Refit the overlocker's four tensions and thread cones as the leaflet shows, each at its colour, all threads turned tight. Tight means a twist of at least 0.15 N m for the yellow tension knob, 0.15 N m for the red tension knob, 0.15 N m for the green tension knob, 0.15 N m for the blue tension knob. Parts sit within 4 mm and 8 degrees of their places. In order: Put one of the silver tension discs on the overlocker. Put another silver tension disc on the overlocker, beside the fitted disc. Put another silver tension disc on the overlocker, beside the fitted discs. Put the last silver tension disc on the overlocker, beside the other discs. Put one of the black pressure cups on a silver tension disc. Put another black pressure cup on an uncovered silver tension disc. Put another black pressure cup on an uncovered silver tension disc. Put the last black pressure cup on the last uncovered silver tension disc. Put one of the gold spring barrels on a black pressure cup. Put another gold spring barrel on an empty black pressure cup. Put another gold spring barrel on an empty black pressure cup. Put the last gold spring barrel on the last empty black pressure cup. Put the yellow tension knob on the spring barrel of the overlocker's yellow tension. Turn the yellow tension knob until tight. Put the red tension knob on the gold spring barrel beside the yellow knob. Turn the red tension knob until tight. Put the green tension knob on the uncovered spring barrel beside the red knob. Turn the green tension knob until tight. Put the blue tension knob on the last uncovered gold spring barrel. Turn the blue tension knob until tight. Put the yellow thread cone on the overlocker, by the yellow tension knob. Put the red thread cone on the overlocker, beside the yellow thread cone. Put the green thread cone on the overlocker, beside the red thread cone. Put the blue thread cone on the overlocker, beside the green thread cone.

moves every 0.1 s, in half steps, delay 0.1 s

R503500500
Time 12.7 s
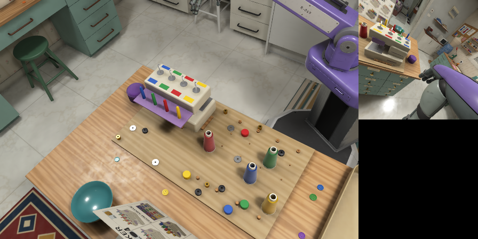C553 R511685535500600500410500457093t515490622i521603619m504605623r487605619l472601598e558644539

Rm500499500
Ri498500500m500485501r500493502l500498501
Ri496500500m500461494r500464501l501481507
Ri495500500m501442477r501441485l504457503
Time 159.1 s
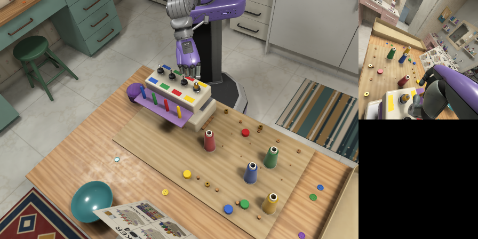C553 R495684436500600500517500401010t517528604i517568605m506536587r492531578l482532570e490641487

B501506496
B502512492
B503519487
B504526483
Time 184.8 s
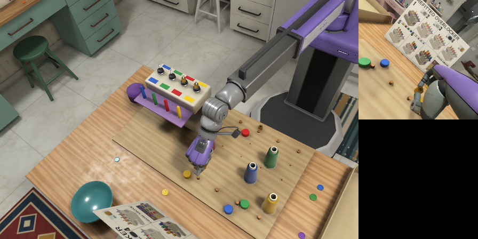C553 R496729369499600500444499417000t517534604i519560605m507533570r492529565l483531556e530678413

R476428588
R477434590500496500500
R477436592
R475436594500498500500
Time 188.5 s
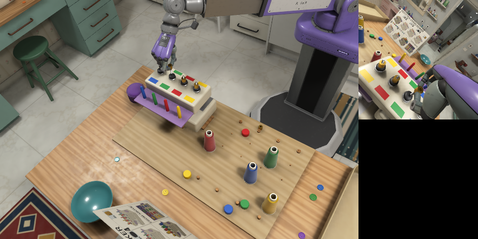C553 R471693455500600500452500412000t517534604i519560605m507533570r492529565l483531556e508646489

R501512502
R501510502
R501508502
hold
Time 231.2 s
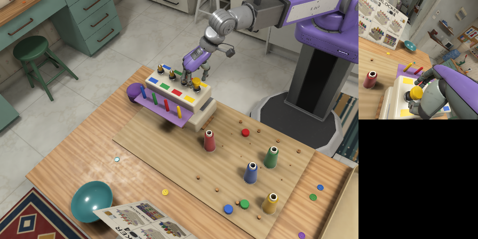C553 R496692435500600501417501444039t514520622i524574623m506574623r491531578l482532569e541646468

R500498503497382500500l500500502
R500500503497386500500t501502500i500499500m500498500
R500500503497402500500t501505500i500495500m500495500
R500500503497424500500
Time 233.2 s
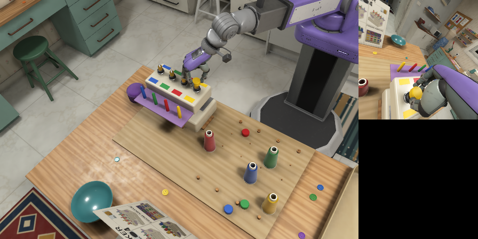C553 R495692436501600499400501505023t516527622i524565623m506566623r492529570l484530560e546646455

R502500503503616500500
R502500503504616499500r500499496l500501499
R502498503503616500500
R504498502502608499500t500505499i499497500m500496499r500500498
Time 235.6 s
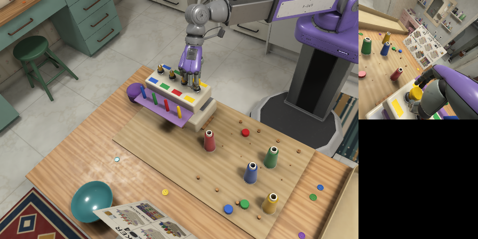C553 R496692436499600501478501402035t515523622i523573623m506573623r492531578l481532570e526646474

R500500503497468500500t499500500i500496500m500495500
Rt500499500i500496500m500495500
Ri500496500m500495500
Ri500495500m500495500
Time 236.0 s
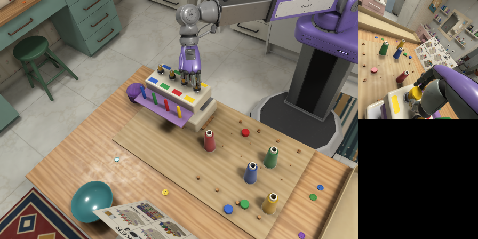C553 R496692436499600500499500400029t515524622i523568623m506567623r492531578l481532570e518645475

R502500503500504500500i500495500m501500500
R502500503500526500500i500495500m500501500
R502500503500552500500t500505499i500498500m500497499r500500499l501500500
R502500503500582500500t501510498i500497499m500494498r500499497l501500498
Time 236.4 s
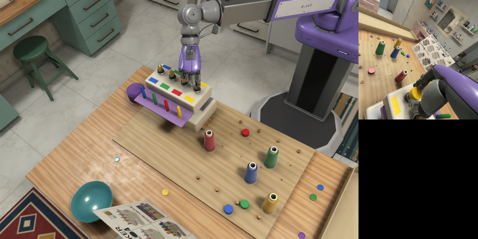C553 R496692435500600500482500402027t515523622i524565623m506567623r492531578l481532570e523646475

R500500503500604500500t501514496i499495498m500491497r500499496l502499496
R500500503500614500500i499494498r500499496
R500500503501616502500t501511497r500499496l502500496
R501500502501616502500r500499496l502500496
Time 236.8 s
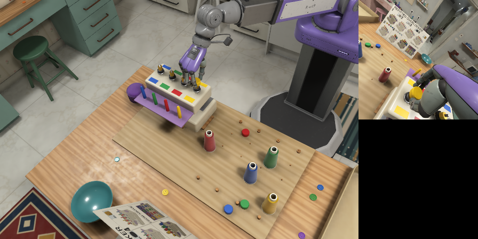C553 R495692436502600500420501440024t515526622i524565623m507566623r492530574l483531566e539646469

R501500502500616503500r500499496
R502500503501616502500r500499496l501499496
R502498503502616503500m499491497r500499496l500499496
R502498503503618500500
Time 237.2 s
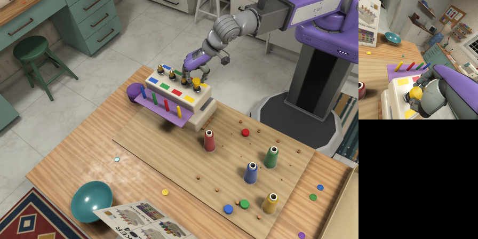C553 R495692436501600499401501515024t516526622i524565623m507566623r492529570l484531561e546646453

R502498503503618500500r500499496l500500497
R502500503503618500500i499493499r500499496
R502498503503614500500t500507498i499495499m500493498r500500497
R502498503502598499500t500503499i500498499m500498499r500500501l500500501
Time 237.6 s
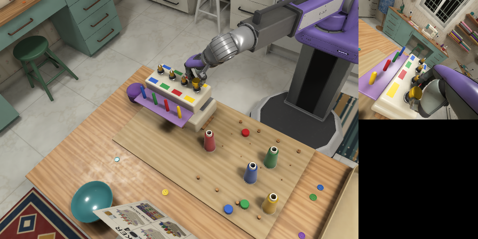C553 R495692436499600499442500581024t516526622i524565623m506566623r492528566l483531558e536645434

R502498503502574499500t499500500i500501500m500501500r500501502
R504498502502542499500t500499500
R503500500502512499500i500501500m500501500
R501502502500478497500t500499500i500501500m500501500
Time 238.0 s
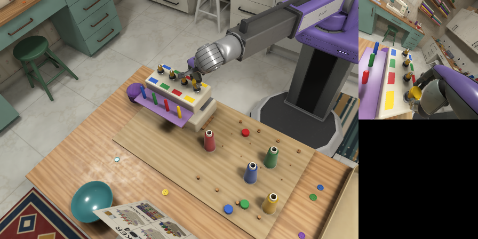C553 R495692436499600500473500596028t516525622i525567623m506568624r492529569l483531559e529645429

R500502503499448498500t500497500i499503500m500503500
R501500502500418500500t499495500i499506500m500507500r500500503l500500503
R501500502500396500500t499496500r499502505l500499505
R501500502498386501500t499498500m500504499r499502505l499501508
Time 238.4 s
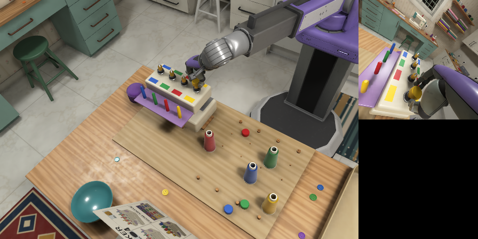C553 R495692436501600500430500572037t515521622i524573623m506574624r492529571l483530561e539645437

R501500502498382501500r499502505
R501500502498382501500
R501500502498384501500m500499500r500501503l500501502
R501500504497384502500l500501502
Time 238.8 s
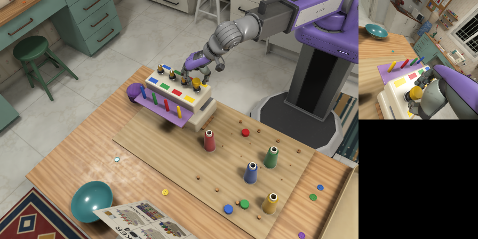C553 R496693435502600501400502500039t515521622i524574623m506575623r491531576l482531567e545646455

R501498504496384501500l500501502
R501498504496382501500r500500501l500501503
R500498503496382501500
R500500503496384501500
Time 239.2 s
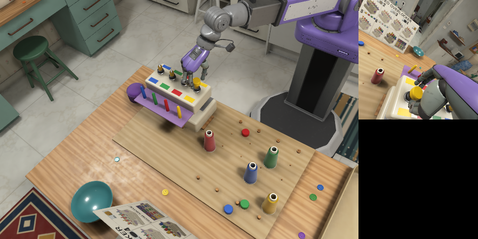C553 R496692436500600501430501428038t515521622i524574623m506574623r491532578l482532570e537646471

R500500503497386500500t500502500i500499500m500498500
R500498503497402500500t500505500i500496500m500495500
R500498503497422500500
R501498502499454498500t500504500i500496500m500495500
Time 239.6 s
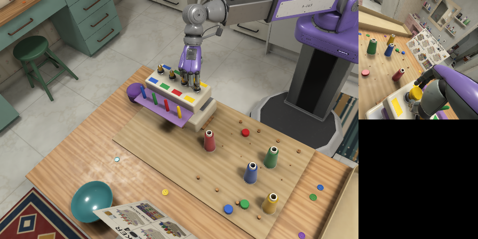C553 R496692436499600501491500400031t515524622i524571623m506570623r491532578l482532570e521645475

Rt500504500i500496500m500495500
R501500502t500501500i500496500m500495500
Rt500499500i500496500m500499500
Ri500495500
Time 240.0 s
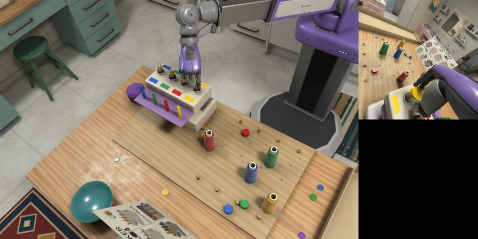C553 R496692436500600500499500400027t515525622i524567623m506567623r491532578l482532570e518645475

R501500502500514500500i500495500m500501500
R501500502500538500500t500503499i500499499m500497499
R502500503500568500500t500508498i499498499m500495498r500499497l501500499
R501502504498594501500t501512497i499496499m500493498r500499496l501499496
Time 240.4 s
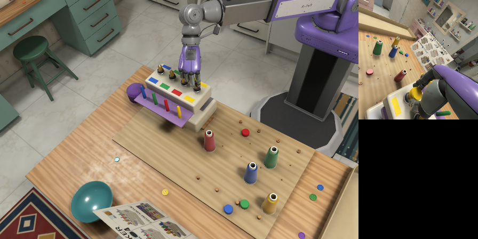C553 R496692435501600501475501403026t515525622i524565623m507567623r491531578l482532570e524645475

R500502503498610501500t501512497i499494498m499493498l502499496
R501500502501616502500m499492497r500499496l502499496
R501500502501618502500r500499496l502500496
R502500503501616502500r500499496l501499496
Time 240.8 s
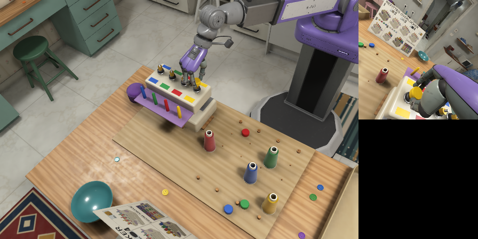C553 R495692435501600500415501448024t515527621i524565623m506567623r492530574l483531565e541646467

R502500503501616502500r500499496l501499496
R502500503501618502500i499493499r500499496l500499496
R502500503502616503500
R502500503503616500500r500499496l500500498
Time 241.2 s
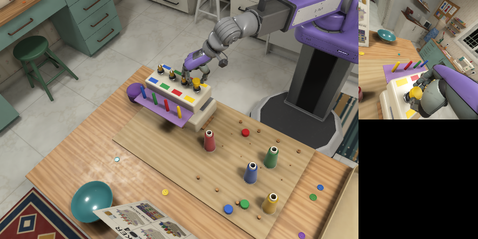C553 R495692436500600499403501525024t515527621i524565623m506567623r492529570l484530560e545646450

R502500503503618500500r500499496l500501498
R502500503502618499500
R504498502502608499500t500505499i499497499m500496499r500500499
R503498500503588498500t499500500i500501500m500501500r500501502l500500501
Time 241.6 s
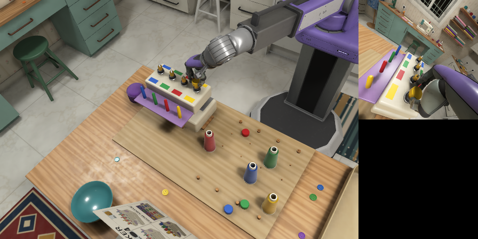C553 R495692436499600499449501586024t516527622i525565623m506567623r492528567l483531557e535645433

R503498500503560498500t500499500
R501500502502530499500m500501500
R502500503502494499500t500499500i500501500l500499501
R502500503500462497500t500499500m500501500
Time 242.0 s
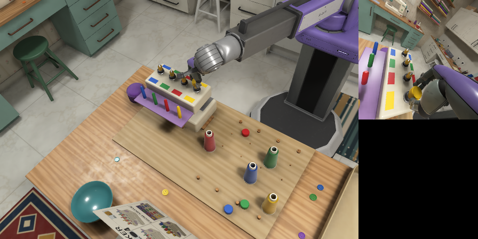C553 R495692436499600500471500596028t516526622i525567623m506569623r492529569l483531558e529645429

R501502502499432498500t500495500i500505500m500505500r500500501l500500501
R501502502500406500500i499507500r500501503l500501506
R501500502498390501500i499506500l500501505
R501500502498384501500t499499500i499503500r500502507l500501505
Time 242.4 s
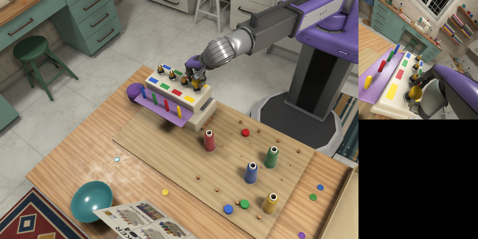C553 R495693436501600500423500564038t516521622i524574623m506574623r492530572l483531563e540645439

R501500502498384501500r500500505
R501500502498382501500r499501504l500500502
R502500503498384501500r499501502l499501506
R501498504497384502500
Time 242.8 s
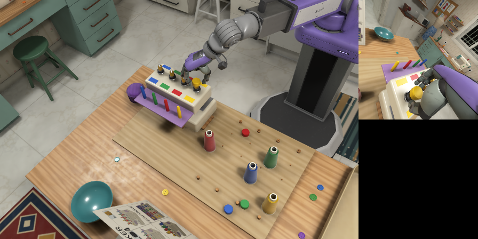C553 R496693435501600501401501490038t515521622i524575623m506574623r491531577l483531566e545646458

R500498503496384501500
R500498503496384501500
R500500503497382500500
R500500503497384500500
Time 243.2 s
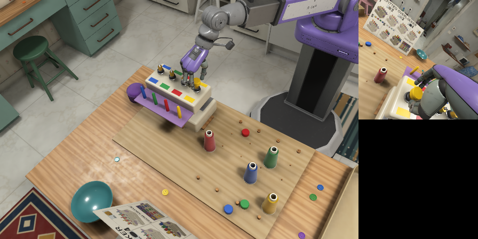C553 R496693436500600501438501422038t515521622i524575623m506574623r491532578l482532570e535646472

R500500503497392500500t500503501i500494500m500496500
R500498503497410500500t500504501i500493500m500494500
R500498503497438500500t500505500i500492500
R500498503499470498500t500506500i500492500m500494500
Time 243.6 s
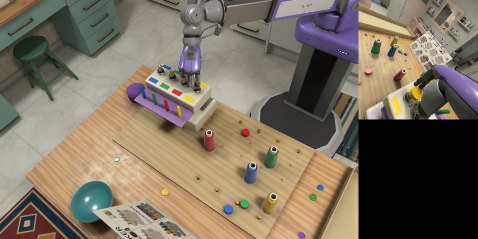C553 R496692436499600500495500400030t515524623i524568623m506569623r491532578l482532570e519645475

Rt500501499i500493499m500494499
R501500502i500497500m500494500
R501500502499500498500t500504499i499497500m500499500
Rt500510498i499496499m500498499r500499498l501500500
